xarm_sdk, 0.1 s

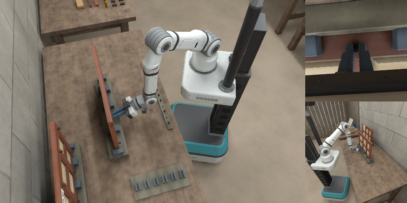R 513 375 72, 82 38 -42, -42 91 0, 9. Base. Camera 177 1111 1334, 9 -56 -82, -99 -16 0
arm.set_servo_cartesian([513.1, 375.1, 71.6, -179.7, 65.1, -155.0])
arm.set_gripper_position(69)
base.move(0.0, 0.0, 0.0)

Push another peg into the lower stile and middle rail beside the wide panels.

arm.set_servo_cartesian([513.2, 375.2, 71.4, -179.7, 65.1, -155.0])
arm.set_gripper_position(154)
